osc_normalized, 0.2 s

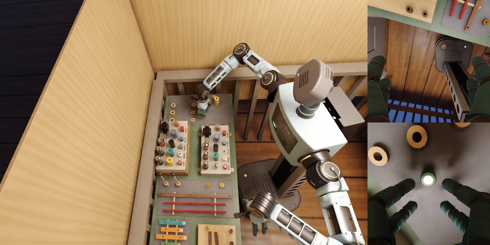R 386 -426 864, 0 1 -100, -60 -80 -1, 35, tips 19 -26 131, 19 26 131, -19 25 131, -19 -25 131. L 340 299 1120, 0 0 -100, 0 -100 0, 112, tips 19 66 131, 19 -66 131, -19 -66 131, -19 66 131. Base. Camera 534 432 2176, 0 -53 -85, -97 19 -12

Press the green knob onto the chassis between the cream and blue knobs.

[0.001, -0.001, -0.068, 0.000, 0.000, 0.000, 0.47, 0.000, 0.032, 0.004, 0.000, -0.023, 0.000, 0.000, -0.023, 0.003, 0.000, 0.030, 0.000, 0.000, 0.000, 0.000, 0.000, 0.000, 0.000, -1.00, 0.000, 0.000, 0.000, 0.000, 0.000, 0.000, 0.000, 0.000, 0.000, 0.000, 0.000, 0.000, 0.000, 0.000, 0.000]
